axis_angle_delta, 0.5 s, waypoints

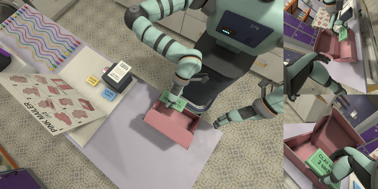R 504 -63 974, 0 1 -100, 100 6 0, 53, tips 14 4 105, 18 70 106, 4 70 106. L 470 151 1035, 12 16 -98, -76 65 2, 81, tips 13 11 103, 18 -89 104, 3 -90 105. Base. Camera 698 -23 1591, -21 -26 -94, -61 79 -9

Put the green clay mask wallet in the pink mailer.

right position: 4.8 4.6 -8.0; rotation: 0.83 -0.55 0.08 0.4; gripper: 3.9; thumb: 0.0 0.9 0.0; index: 0.0 -0.5 0.0; middle: 0.0 -0.3 0.0
left position: 0.0 0.0 0.0; thumb: 0.1 -0.1 0.0; index: 0.0 -0.1 0.0; middle: -0.1 0.1 0.0
base: 0.0 0.0 0.0
